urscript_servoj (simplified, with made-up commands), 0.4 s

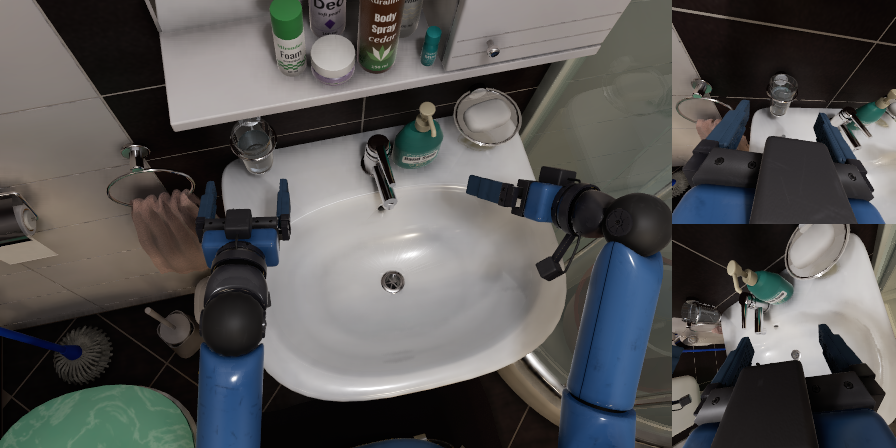R joints 22 7 110 33 -86 -3, 570 -286 157, 62 34 -71, -5 -88 -46, 94. L joints -15 2 109 -6 -43 6, 629 89 190, 91 -16 -38, -18 -98 0, 94. Torso joints 725. Camera 281 34 916, 35 -8 -93, -21 -98 0
right: servoj([0.3918, 0.1215, 1.9250, 0.5828, -1.4965, -0.0470])
right: rq_move(0)
left: servoj([-0.2566, 0.0282, 1.9056, -0.1094, -0.7533, 0.1080])
left: rq_move(0)
set_torso([0.725])

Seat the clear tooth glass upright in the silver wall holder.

right: servoj([0.3912, 0.1222, 1.9228, 0.5819, -1.4950, -0.0472])
left: servoj([-0.2686, -0.0540, 2.0245, -0.1219, -0.7902, 0.1179])
